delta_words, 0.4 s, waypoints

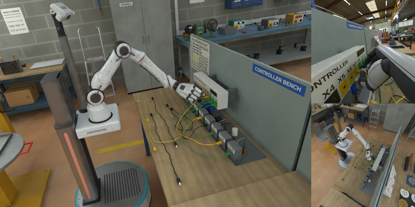R 265 704 1351, 80 60 -5, 22 -36 -91, 3, tips 24 49 155, 25 84 157, 9 63 98, -14 58 86, -31 56 79. Base. Camera 912, -5 47 88, 99 11 0

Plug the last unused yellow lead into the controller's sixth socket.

R left 143 up 44 away 18 tipnear 2 ccw 17 tipleft 3 open 1t501500500i500500500m500499507r500499507l501500505
